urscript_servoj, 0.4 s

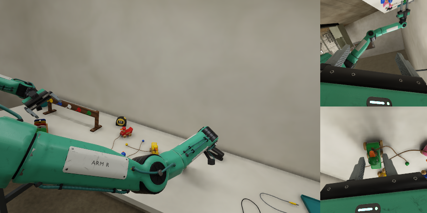R joints 54 41 -20 38 64 -88 -89, 721 -580 911, 22 35 -91, -92 39 -7, 42. L joints 82 51 -105 98 -3 53 40, 535 99 1064, -21 -97 -13, 83 -25 50, 110. Torso joints 704. Camera -38 -616 1451, 90 25 -35, 33 -93 17
servoj([0.9507, 0.7166, -0.3466, 0.6628, 1.1121, -1.5324, -1.5538]) # right
rq_move(157) # right
servoj([1.4332, 0.8967, -1.8289, 1.7162, -0.0479, 0.9200, 0.7068]) # left
rq_move(0) # left
set_torso([0.704])

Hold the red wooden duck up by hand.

servoj([0.9601, 0.7582, -0.3376, 0.7615, 1.1175, -1.6077, -1.5123]) # right
servoj([1.4334, 0.8977, -1.8290, 1.7176, -0.0481, 0.9194, 0.7066]) # left
